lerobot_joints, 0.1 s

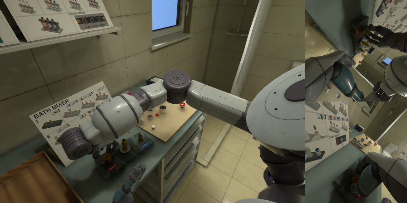R joints 137 -6 -104 76 90 -112 156, 724 189 870, 0 0 -100, 22 -98 0, 30, tips 21 32 153, 34 80 154, 9 84 154. L joints 27 28 21 137 108 -71 114, 503 179 972, 7 -85 52, -45 44 78, 119, tips 21 14 152, 30 -130 154, 6 -130 154. Torso joints 285. Base. Camera 236 388 1504, 56 -61 -56, -75 -67 -1
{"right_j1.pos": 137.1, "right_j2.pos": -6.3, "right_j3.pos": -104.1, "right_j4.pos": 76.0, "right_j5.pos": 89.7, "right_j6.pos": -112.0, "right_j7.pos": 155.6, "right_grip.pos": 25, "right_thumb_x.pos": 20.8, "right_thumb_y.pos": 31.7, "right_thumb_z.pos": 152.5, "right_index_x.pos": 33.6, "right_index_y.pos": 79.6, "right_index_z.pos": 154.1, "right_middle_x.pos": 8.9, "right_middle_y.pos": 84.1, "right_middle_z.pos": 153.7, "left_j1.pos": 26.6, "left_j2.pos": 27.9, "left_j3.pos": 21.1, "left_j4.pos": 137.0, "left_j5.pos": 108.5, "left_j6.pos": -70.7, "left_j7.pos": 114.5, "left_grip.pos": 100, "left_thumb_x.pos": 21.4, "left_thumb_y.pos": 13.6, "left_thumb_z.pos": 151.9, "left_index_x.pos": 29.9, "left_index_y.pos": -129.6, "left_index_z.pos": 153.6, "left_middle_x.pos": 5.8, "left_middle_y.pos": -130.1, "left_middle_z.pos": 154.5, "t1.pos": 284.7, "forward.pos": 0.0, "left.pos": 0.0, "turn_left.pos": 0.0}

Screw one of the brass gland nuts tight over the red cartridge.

{"right_j1.pos": 136.2, "right_j2.pos": -7.2, "right_j3.pos": -103.5, "right_j4.pos": 73.2, "right_j5.pos": 91.8, "right_j6.pos": -114.0, "right_j7.pos": 159.2, "right_grip.pos": 13, "right_thumb_x.pos": 22.7, "right_thumb_y.pos": 47.5, "right_thumb_z.pos": 148.7, "right_index_x.pos": 32.5, "right_index_y.pos": 73.6, "right_index_z.pos": 152.4, "right_middle_x.pos": 8.7, "right_middle_y.pos": 77.1, "right_middle_z.pos": 151.3, "left_j1.pos": 26.5, "left_j2.pos": 27.9, "left_j3.pos": 21.1, "left_j4.pos": 137.1, "left_j5.pos": 108.4, "left_j6.pos": -70.7, "left_j7.pos": 114.5, "left_grip.pos": 100, "left_thumb_x.pos": 21.4, "left_thumb_y.pos": 13.5, "left_thumb_z.pos": 151.9, "left_index_x.pos": 29.9, "left_index_y.pos": -129.6, "left_index_z.pos": 153.6, "left_middle_x.pos": 5.7, "left_middle_y.pos": -130.1, "left_middle_z.pos": 154.5, "t1.pos": 284.9, "forward.pos": 0.0, "left.pos": -0.1, "turn_left.pos": 0.0}
